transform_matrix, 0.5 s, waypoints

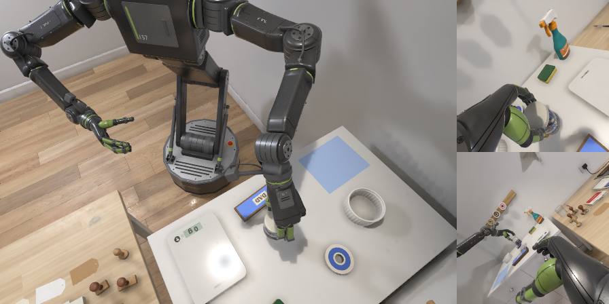R 405 -19 144, -32 94 -7, 95 32 -3, 93, tips 15 -7 124, 21 101 125, 4 101 125, -12 102 122, -27 98 106. L 591 512 155, -1 1 -100, -85 -52 1, 54, tips 16 -12 124, 24 -80 126, 7 -81 125, -10 -43 56, -22 -41 51. Camera 791 466 799, -50 -17 -85, -25 97 -5
right matrix: 0.004 0.947 -0.320 0.405 0.077 0.319 0.945 -0.019 0.997 -0.028 -0.072 0.144; gripper: 0.093; thumb: 0.015 -0.007 0.124; index: 0.021 0.101 0.125; middle: 0.004 0.101 0.125; ring: -0.012 0.102 0.122; little: -0.027 0.098 0.106
left matrix: 0.524 -0.852 -0.013 0.591 -0.852 -0.524 0.009 0.512 -0.015 0.007 -1.000 0.155; gripper: 0.054; thumb: 0.016 -0.012 0.124; index: 0.024 -0.080 0.126; middle: 0.007 -0.081 0.125; ring: -0.010 -0.043 0.056; little: -0.022 -0.041 0.051

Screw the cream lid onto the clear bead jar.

right matrix: 0.004 0.947 -0.321 0.405 0.076 0.319 0.945 -0.019 0.997 -0.028 -0.071 0.144; thumb: 0.015 -0.008 0.124; ring: -0.012 0.101 0.122; little: -0.028 0.101 0.104
left matrix: 0.618 -0.786 -0.006 0.618 -0.786 -0.618 0.019 0.568 -0.018 -0.007 -1.000 0.118; gripper: 0.039; thumb: 0.020 -0.055 0.111; index: 0.021 -0.059 0.122; middle: 0.007 -0.061 0.120; ring: -0.011 -0.042 0.056
